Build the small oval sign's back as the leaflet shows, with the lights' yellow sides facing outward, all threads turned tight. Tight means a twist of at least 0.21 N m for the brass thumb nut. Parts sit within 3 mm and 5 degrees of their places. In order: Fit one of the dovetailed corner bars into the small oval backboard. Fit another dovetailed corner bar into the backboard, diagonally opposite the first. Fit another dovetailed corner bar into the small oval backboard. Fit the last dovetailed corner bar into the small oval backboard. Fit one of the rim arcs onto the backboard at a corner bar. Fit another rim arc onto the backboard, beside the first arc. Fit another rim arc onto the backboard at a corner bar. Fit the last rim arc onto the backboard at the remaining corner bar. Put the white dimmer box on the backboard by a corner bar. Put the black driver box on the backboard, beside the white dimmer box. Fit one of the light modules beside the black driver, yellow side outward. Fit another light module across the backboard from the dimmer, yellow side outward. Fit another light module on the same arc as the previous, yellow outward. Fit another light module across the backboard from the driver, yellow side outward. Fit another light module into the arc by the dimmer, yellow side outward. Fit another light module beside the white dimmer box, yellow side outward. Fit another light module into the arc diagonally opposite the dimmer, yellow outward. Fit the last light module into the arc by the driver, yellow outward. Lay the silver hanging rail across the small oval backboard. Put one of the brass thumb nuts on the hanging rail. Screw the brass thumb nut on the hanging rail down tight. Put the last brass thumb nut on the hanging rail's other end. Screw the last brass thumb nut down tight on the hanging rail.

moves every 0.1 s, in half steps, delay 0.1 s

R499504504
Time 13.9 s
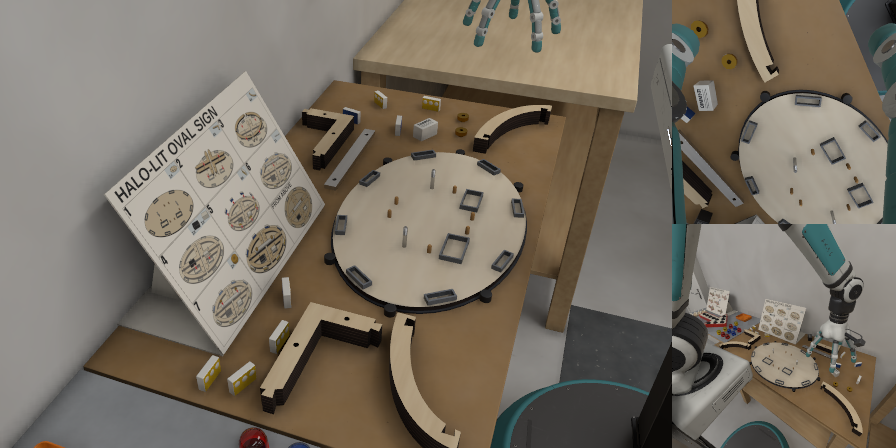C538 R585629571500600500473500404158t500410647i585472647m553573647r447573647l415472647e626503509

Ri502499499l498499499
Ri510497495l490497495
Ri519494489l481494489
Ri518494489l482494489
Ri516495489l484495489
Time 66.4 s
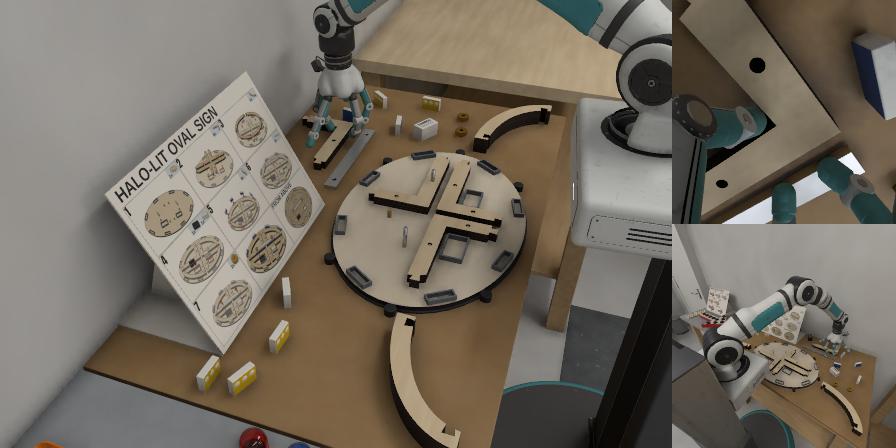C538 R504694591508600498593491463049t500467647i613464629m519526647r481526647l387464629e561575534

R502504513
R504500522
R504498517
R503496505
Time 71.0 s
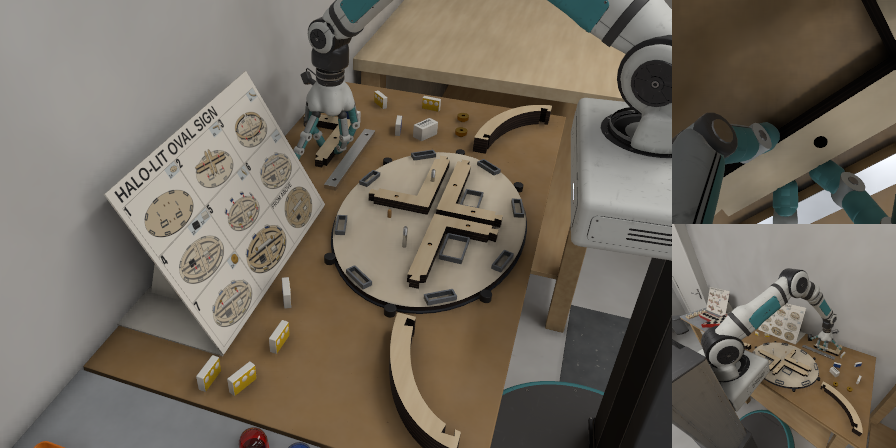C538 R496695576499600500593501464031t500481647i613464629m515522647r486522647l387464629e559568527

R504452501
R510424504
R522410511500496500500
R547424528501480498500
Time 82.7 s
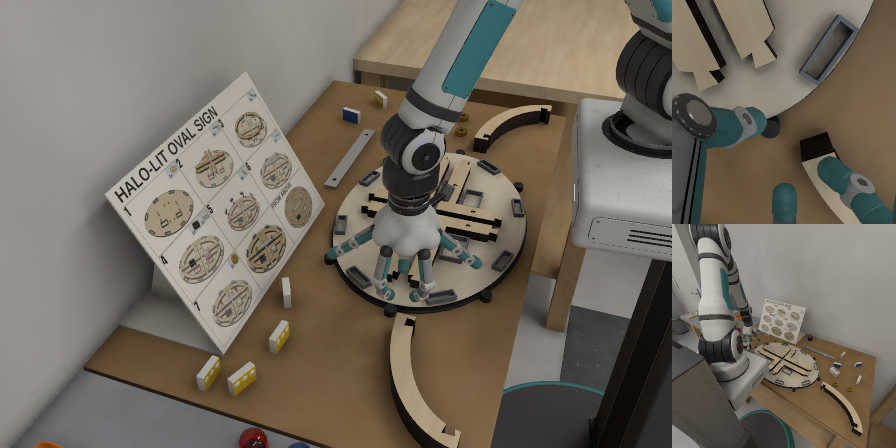C538 R525681443500600503471503404049t500467647i613464629m519526647r481526647l387464629e576533459

R496498428496592502500
R498500426497590500500
R497500424497588500500
R496502422497580500500
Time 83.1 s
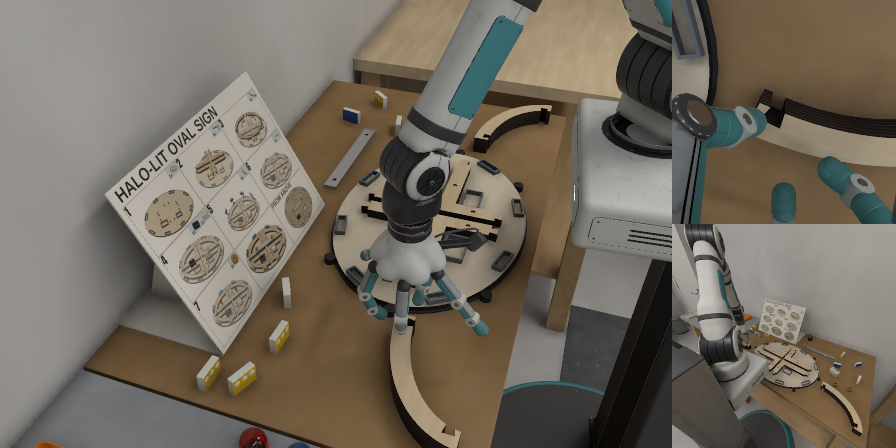C538 R524682426501600502418501443048t500468647i613464629m519526647r481526647l387464629e575536452

R496504425497570500500
R498510438497554500500
R500516455499536502500
R501514474499518502500
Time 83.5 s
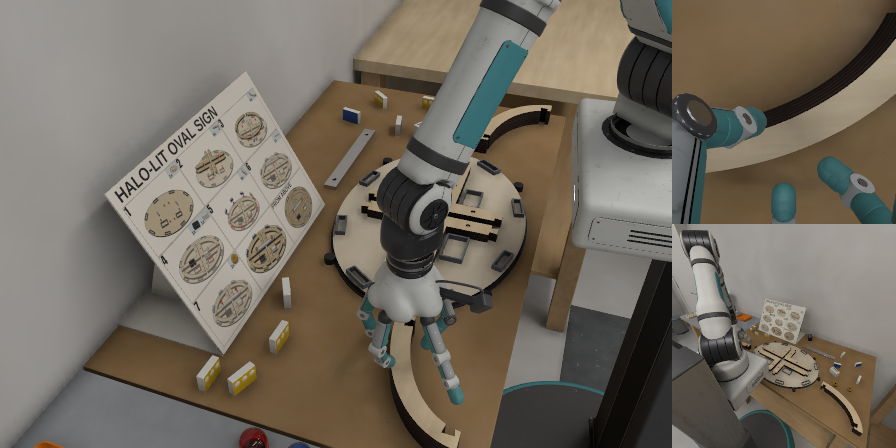C538 R523684411501600501401501487048t500468647i613464629m519526647r481526647l387464629e573540445

R502506491
R501500498
R502498501
hold
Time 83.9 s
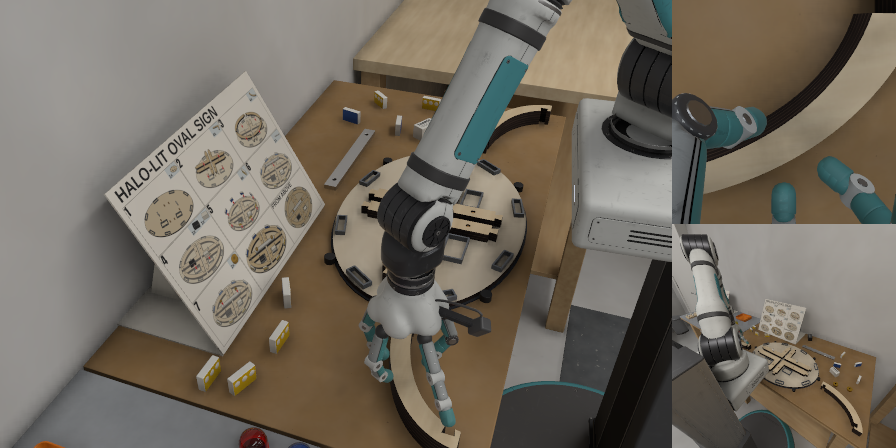C538 R523685409500600500400500492048t500468647i613464629m519526647r481526647l387464629e573541444

hold
R502506501499502502500
R499514502
R499520502500502500500
R500520500
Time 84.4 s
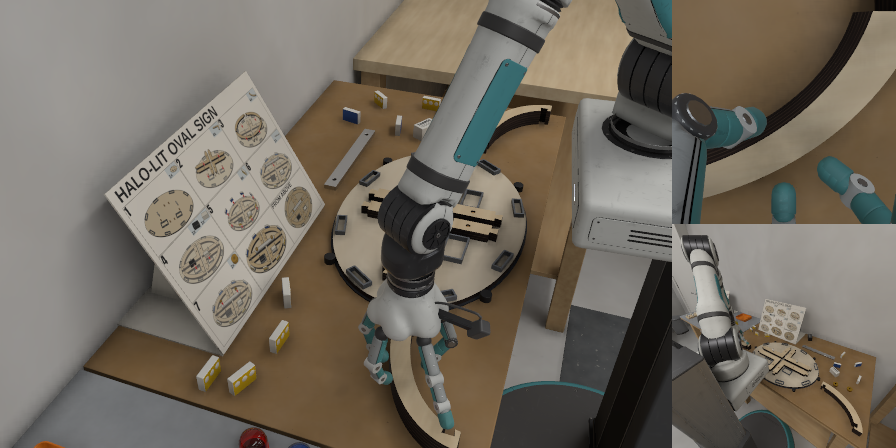C538 R522688409500600500400500493048t500468647i613464629m519526647r481526647l387464629e571542443

R502514501
R503508503
R503504503
hold
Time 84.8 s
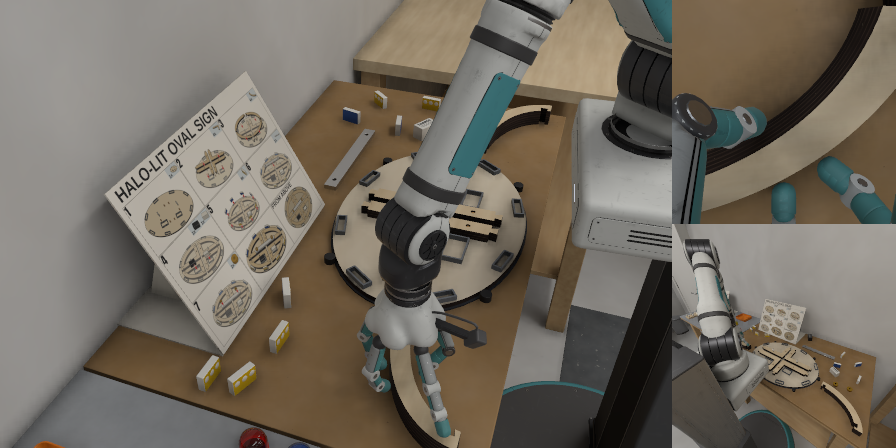C538 R522691409500600500400500493048t500468647i613464629m519526647r481526647l387464629e570544442

hold
hold
Rt500514500m495494500r505494500
hold
Rr504495500
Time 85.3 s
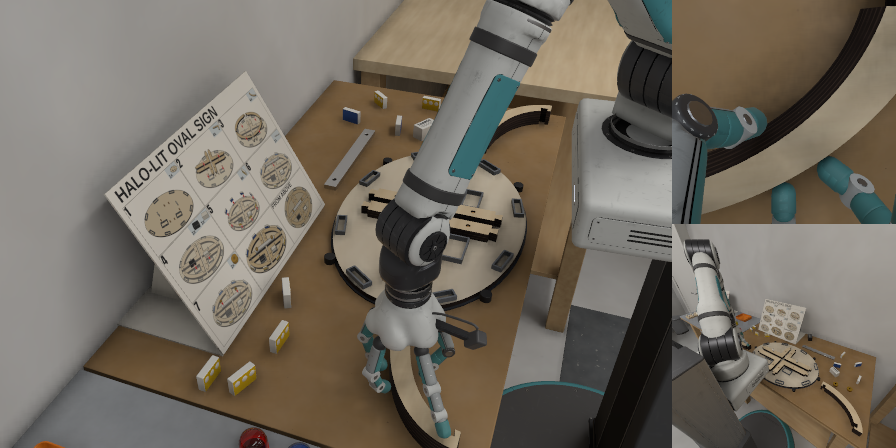C538 R522691409500600500400500493040t500474647i613464629m517524647r483523647l387464629e570544442

Rt500505500
Rt500506499r501497500
Rt500508498m498497499r502496499
Rt500509496m498495498r503494498
Rt500509495m497494497r503493497
Rt500510493m497492496r504491496
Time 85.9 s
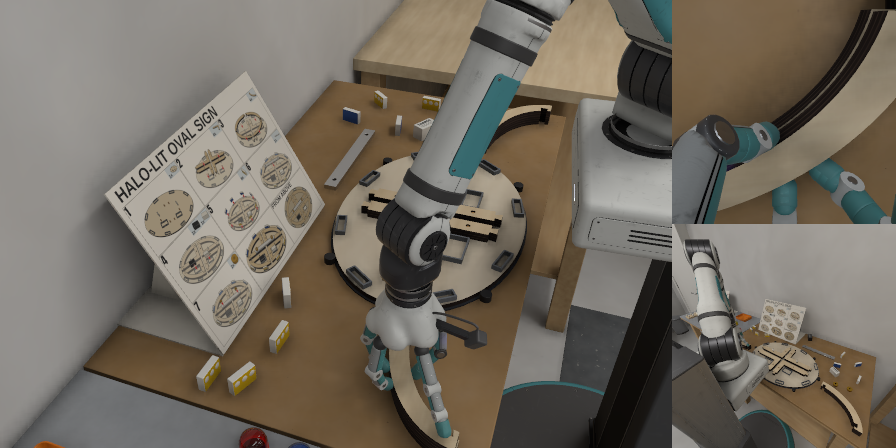C538 R522691409500600500400500493031t500481647i613464629m515521647r485522648l387464629e570544442

Rm497491496r504490495
hold
hold
R502480507
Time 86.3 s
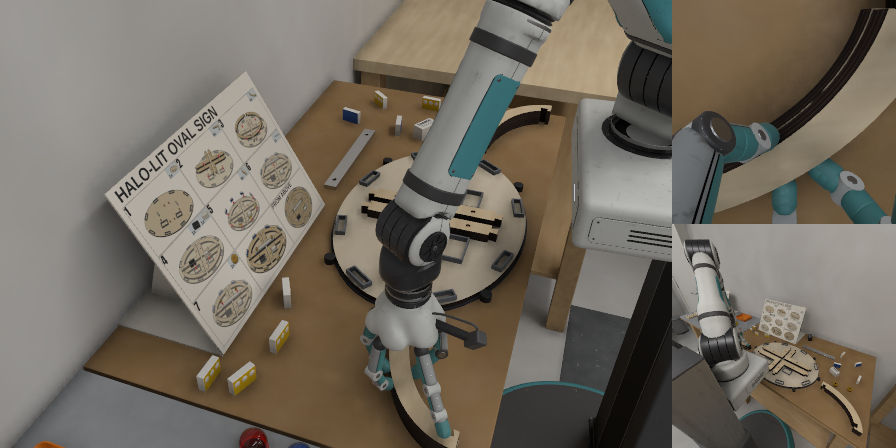C538 R522691409500600500400500493030t500481646i613464629m515520647r486520647l387464629e570544442

R500462516
R496458541
R491464572
R486476596
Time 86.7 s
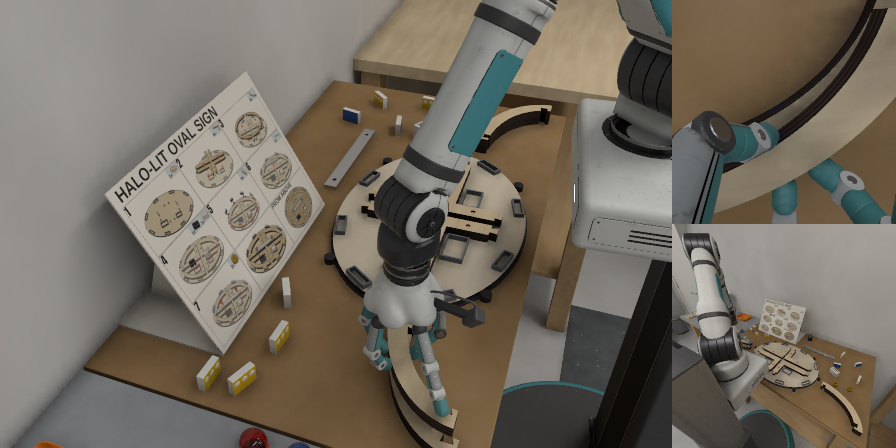C538 R521684417500600500400500493030t500481646i613464629m515520647r486520647l387464629e573538449

R482486612
R483494617
R483498617502502501500
R483500617
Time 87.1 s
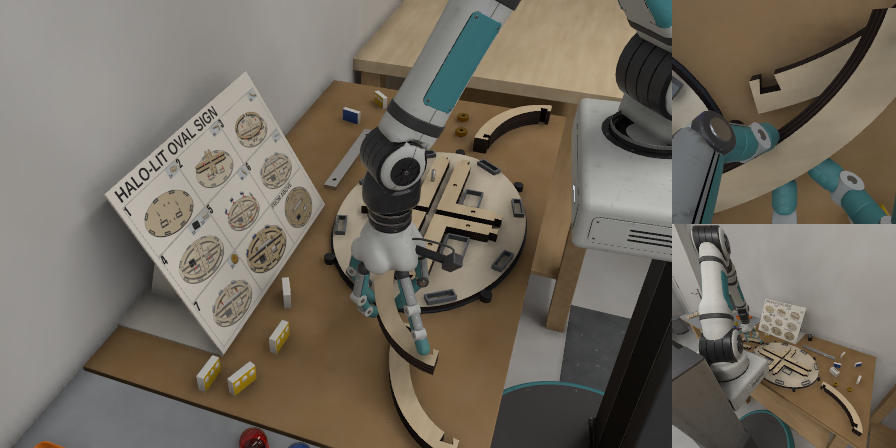C538 R517682442500600499400500494030t500481646i613464629m515520647r486520647l387464629e572535461

R483498617
R483498617502500501500
R483498617
R484500610
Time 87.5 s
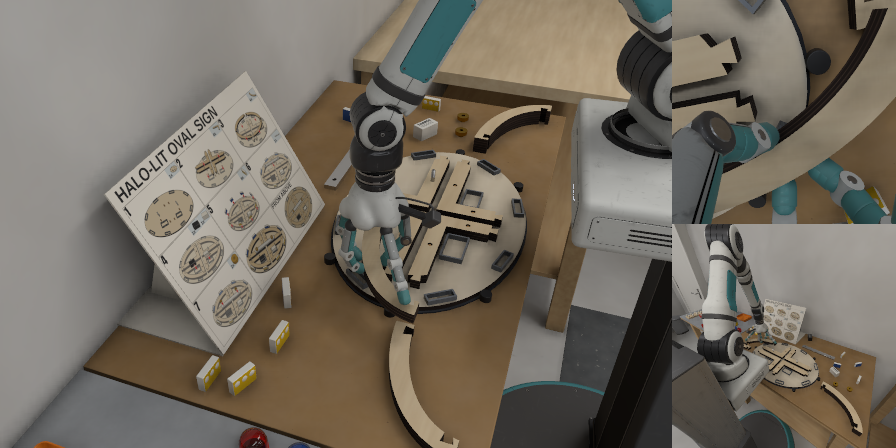C538 R513682467499600499400499494030t500481646i613464629m515520647r486520647l387464629e570535473

R484500600
R486504586
R489508570
R494514550
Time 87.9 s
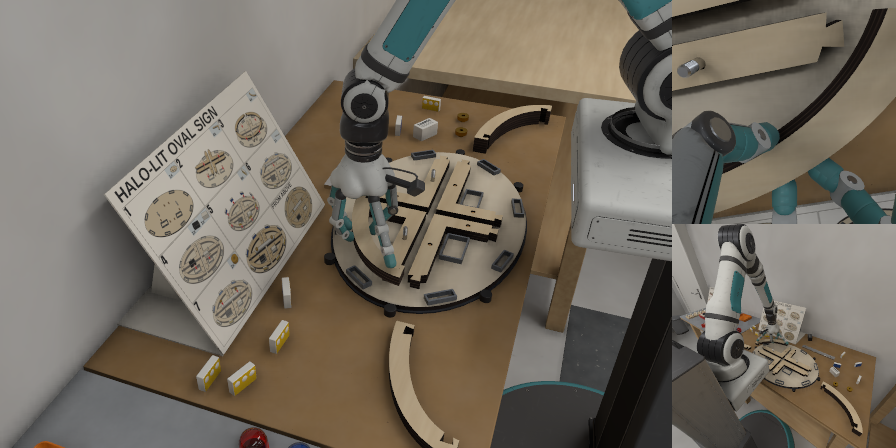C538 R509683486499600499400499494030t500481646i613464629m515520647r486520647l387464629e568537481

R497516534
R500510518502502501500
hold
hold
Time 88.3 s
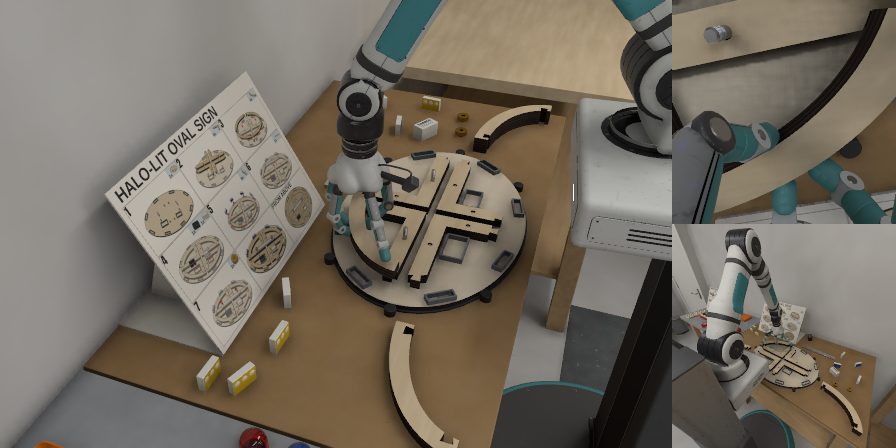C538 R509686490499600500400499495030t500481646i613464629m515520647r486520647l387464629e566538484

hold
hold
R500500500
R498504499499500502500
R500506500
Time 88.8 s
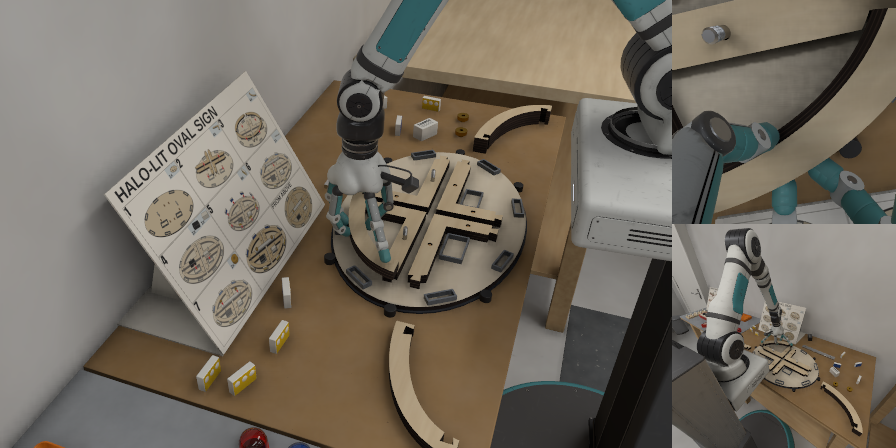C538 R508687490499600500400499495030t500481646i613464629m515520647r486520647l387464629e565539483

R502506501
R504508501
R504508501
R503508500
